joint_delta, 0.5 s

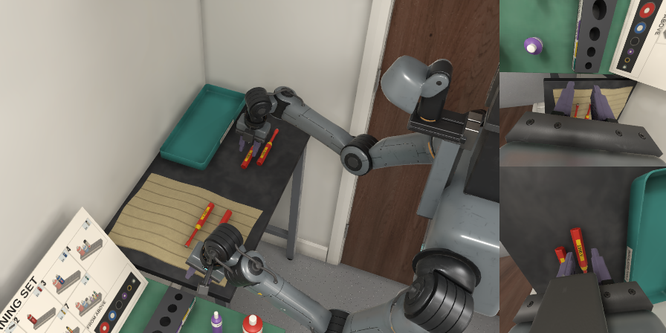R joints 46 5 19 57 -56 -99 -53, 661 -322 887, 14 1 -99, 99 0 14, 33. L joints 25 -5 2 106 -14 -109 -79, 579 214 974, 37 -1 -93, 93 -2 37, 33. Torso joints 410. Base. Camera 156 922 2292, 25 -62 -74, -93 -38 0

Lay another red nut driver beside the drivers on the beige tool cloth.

R507516504483499501488500 B500500500
